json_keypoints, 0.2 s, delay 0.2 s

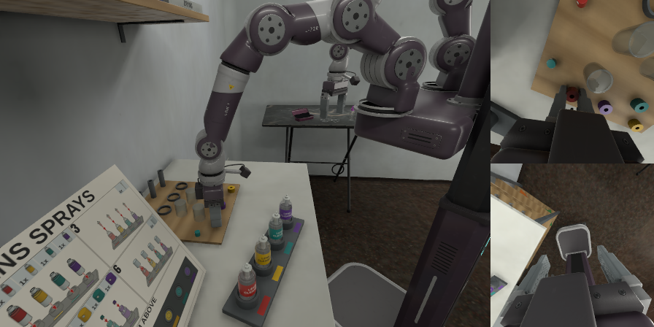R 349 -28 1019, 0 0 -100, 0 -100 0, 94. L 271 568 842, 0 1 -100, 87 -49 0, 24. Base. Camera -230 824 1284, 73 -53 -44, -60 -80 -3
{"right": {"points": [349.4, -28.2, 1138.8, 349.2, 28.6, 1018.7, 349.2, -85.4, 1018.9]}, "left": {"points": [270.2, 566.8, 962.5, 289.8, 556.8, 842.5, 251.4, 578.2, 842.5]}, "base": [0.0, 0.0, 0.000]}

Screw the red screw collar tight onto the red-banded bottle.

{"right": {"points": [349.6, -28.0, 1138.7, 349.5, 28.8, 1018.6, 349.5, -85.2, 1018.7]}, "left": {"points": [247.8, 573.6, 992.9, 265.0, 566.0, 872.9, 230.9, 582.4, 872.9]}, "base": [0.0, 0.1, 0.000]}
